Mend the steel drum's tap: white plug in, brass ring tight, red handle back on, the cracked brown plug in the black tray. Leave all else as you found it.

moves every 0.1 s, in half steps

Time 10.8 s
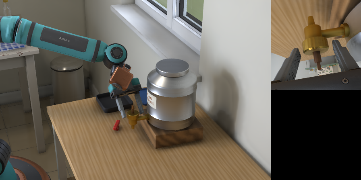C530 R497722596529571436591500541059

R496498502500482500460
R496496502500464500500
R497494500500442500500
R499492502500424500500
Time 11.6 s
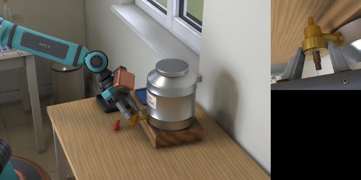C530 R498722597559572463554500584042

R502494501498438499500
R502496501498442499500
R502496501498444499500
R500494503498442499500
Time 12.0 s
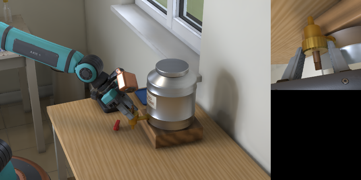C530 R498722598567572482527500596042

R502494504498440499500
R503494502498434499500
R503492502500428497500
R502492501500418497500
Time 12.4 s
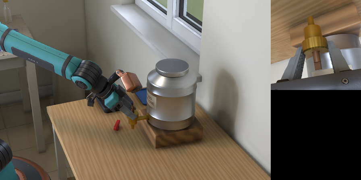C530 R498722599569572508489500599042

R500492500501406496500
R499494502501394496500
R496496502501386496500
R495500504501390496500
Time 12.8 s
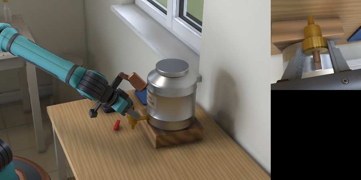C530 R498722599555572542440499580042

R495500504502408497500
R495500504502432497518
R498500503501458498500
R498500503501486498500
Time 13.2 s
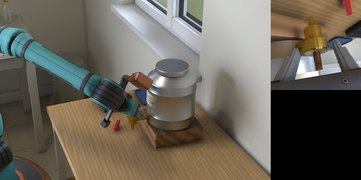C530 R497722600535571562413500550060

R499496502500522500500
R500496500500558500500
R501496498498588499500
R501496498498606499500
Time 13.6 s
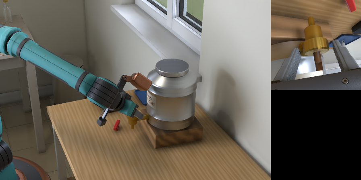C530 R497723599542571557420499560060

R501498496498614499500
R501496496498614499500
R499496494500602497500
R498494496500590497500
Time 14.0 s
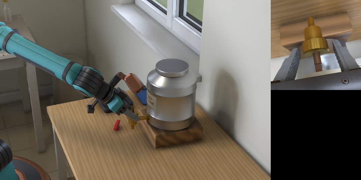C530 R498723599567572519473499596060

R498494496500578497500
R498494496498570499500
R500494497498562499500
R498494499498558499500
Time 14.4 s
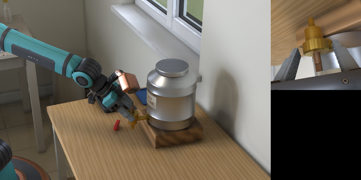C530 R498723598569572494509500600060

R498494499500556497500
R498496499500558497500
R497496498498562499500
R498496496498566499500
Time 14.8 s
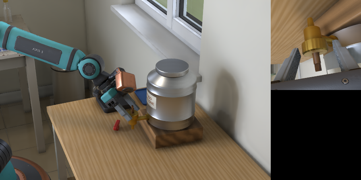C530 R497723598563572471542500591060

R496494495498578499500
R498494493498588499500
R496494495497590498500
R495494496497584498500
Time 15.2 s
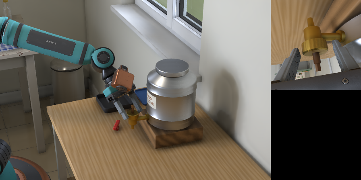C530 R497723597548572450572500569060

R494496498498564499500
R494496498498540499500
hold
R497498500499508502500
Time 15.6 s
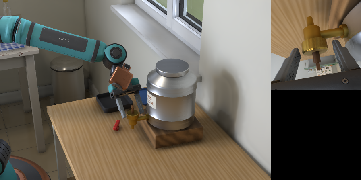C530 R497722597530570436591499541060

R498498499
hold
R498498499500500500460
R497498500500500500460
